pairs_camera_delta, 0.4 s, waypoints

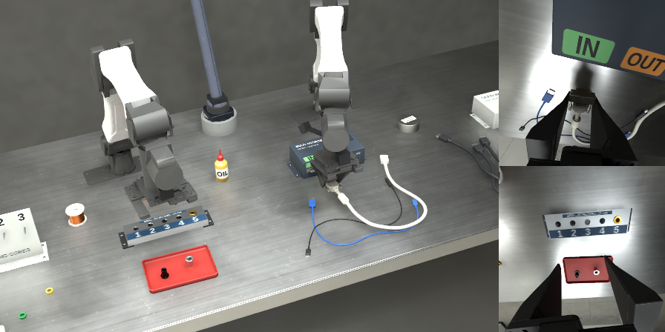R -200 86 1540, 6 80 60, 89 -31 33, 75. L 194 36 1714, 12 88 45, 93 -25 26, 39. Camera 1075, -6 -81 -59

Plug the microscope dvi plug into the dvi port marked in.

L: position x=-21 y=-13 z=+21 rotation rx=+0.9 ry=+1.0 rz=+1.0 grip=-10
